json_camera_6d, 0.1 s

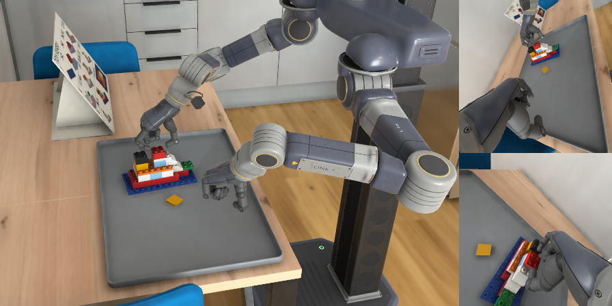R -192 -9 1496, -2 84 54, -93 19 -32, 25, tips 16 19 107, 16 74 107, 6 44 67, -10 41 58, -22 40 54. L -7 113 1240, -2 84 54, 76 37 -54, 26, tips 16 -19 106, 16 -75 107, 7 -43 74, -10 -40 66, -21 -40 59. Base. Camera 907, 2 -84 -54
{"right": {"position": [-0.192, -0.009, 1.496], "rotation": [0.374, 0.509, -0.775, -0.927, 0.188, -0.324], "gripper": 0.025, "thumb": [0.016, 0.019, 0.107], "index": [0.016, 0.074, 0.107], "middle": [0.006, 0.044, 0.067], "ring": [-0.010, 0.041, 0.058], "little": [-0.022, 0.040, 0.054]}, "left": {"position": [-0.007, 0.113, 1.240], "rotation": [0.653, -0.395, 0.646, 0.757, 0.368, -0.540], "gripper": 0.026, "thumb": [0.016, -0.019, 0.106], "index": [0.016, -0.075, 0.107], "middle": [0.007, -0.043, 0.074], "ring": [-0.010, -0.040, 0.066], "little": [-0.021, -0.040, 0.059]}, "base": [0.000, 0.000, 0.000]}

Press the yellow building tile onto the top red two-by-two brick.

{"right": {"position": [-0.184, 0.007, 1.485], "rotation": [0.447, 0.493, -0.746, -0.894, 0.229, -0.384], "gripper": 0.027, "thumb": [0.016, 0.018, 0.107], "index": [0.016, 0.076, 0.107], "middle": [0.006, 0.044, 0.072], "ring": [-0.010, 0.041, 0.062], "little": [-0.021, 0.039, 0.058]}, "left": {"position": [-0.008, 0.113, 1.240], "rotation": [0.652, -0.396, 0.647, 0.758, 0.367, -0.540], "gripper": 0.025, "thumb": [0.016, -0.019, 0.107], "index": [0.016, -0.075, 0.107], "middle": [0.007, -0.044, 0.073], "ring": [-0.010, -0.041, 0.066], "little": [-0.022, -0.040, 0.060]}, "base": [0.000, 0.000, 0.000]}
